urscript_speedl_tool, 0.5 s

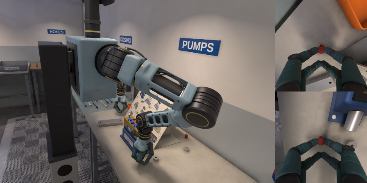R 54 572 654, 0 100 0, 77 0 63, 12, tips 19 -14 130, 19 14 130, -19 6 127, -19 -5 127. L -102 571 1184, 0 100 0, 98 0 -19, 12, tips 19 14 130, 19 -14 130, -19 -5 127, -19 5 127. Base. Camera 1410, 2 32 95, 100 -5 0

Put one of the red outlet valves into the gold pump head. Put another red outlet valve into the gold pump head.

speedl(in_tool([0.000, 0.001, -0.029, 0.00, 0.00, 0.00]), a=5) # right
rq_move(255) # right
set_thumb([0.000, -0.008, 0.006]) # right
set_index([0.000, 0.010, 0.006]) # right
set_middle([0.000, 0.010, 0.006]) # right
set_ring([0.000, -0.009, 0.006]) # right
speedl(in_tool([0.000, 0.000, -0.030, 0.00, 0.00, 0.00]), a=5) # left
rq_move(255) # left
set_thumb([0.000, 0.009, 0.005]) # left
set_index([0.000, -0.009, 0.007]) # left
set_middle([0.000, -0.010, 0.007]) # left
set_ring([0.000, 0.009, 0.007]) # left
set_base([0.000, 0.000, 0.000])
